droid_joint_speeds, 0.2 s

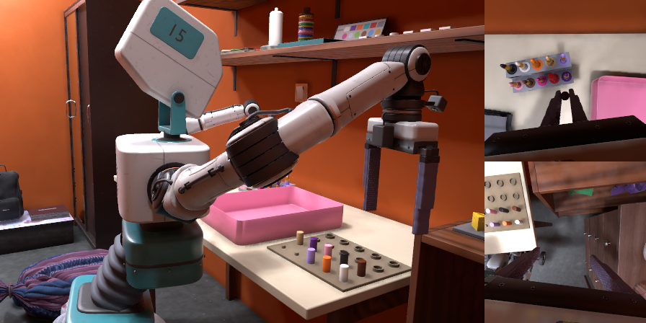R joints 155 64 -129 82 -68 115 -167, 389 -470 246, 0 0 -100, 0 -100 0, 128. L joints 119 70 -103 84 87 -90 36, 525 510 138, 31 13 -94, 40 -92 0, 20. Torso joints 216. Base. Camera -87 -1075 463, 30 94 -17, 95 -30 2

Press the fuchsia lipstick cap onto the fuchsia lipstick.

[0.00, 0.00, 0.00, 0.00, 0.00, 0.00, 0.00, 0.00, -0.19, -0.04, 0.07, -0.80, -0.04, 0.18, -0.68, 1.00, 0.000, 0.000, 0.000, 0.00]
